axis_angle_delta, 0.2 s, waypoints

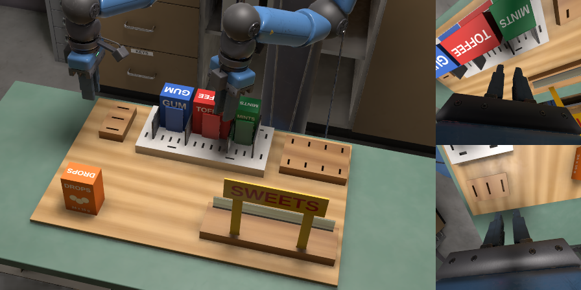R 601 -220 154, 0 0 -100, 96 29 0, 20. L 513 79 166, 12 -5 -99, 36 93 0, 20. Base. Camera 1453 537 1078, -64 -32 -70, -49 87 5

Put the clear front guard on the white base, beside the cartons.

right position: 0.0 0.0 0.0
left position: 0.9 4.3 -0.6; rotation: 0.04 0.08 1.00 16.3
base: 0.0 0.0 0.0
